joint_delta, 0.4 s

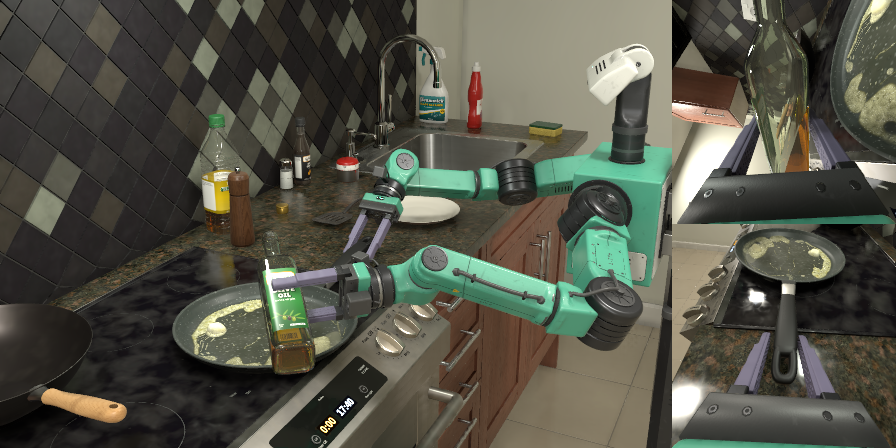R joints 75 -13 -53 36 -89 63 -55, 515 264 37, 4 82 -58, 100 -4 0, 40. L joints 125 119 -103 97 -153 29 -29, 428 691 131, 72 69 -2, 17 -20 -96, 62. Torso joints 653. Camera -196 1610 670, 46 -81 -35, -87 -49 -3

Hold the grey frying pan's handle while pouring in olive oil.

R501499500498500500500460 L480505498503468485475490
